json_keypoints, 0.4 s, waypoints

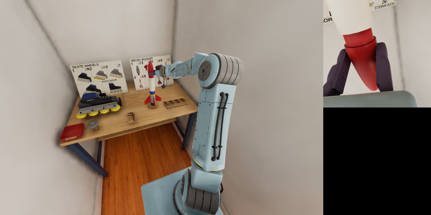R 693 5 300, 67 67 -30, -71 71 1, 37. Camera 19 158 617, 70 -24 -67, -32 -95 0
{"arm": {"points": [612.6, -75.4, 336.5, 713.7, -14.9, 299.9, 673.2, 25.7, 300.3]}}

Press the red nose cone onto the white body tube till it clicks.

{"arm": {"points": [612.5, -75.4, 334.4, 700.5, -1.6, 297.8, 686.4, 12.5, 298.0]}}
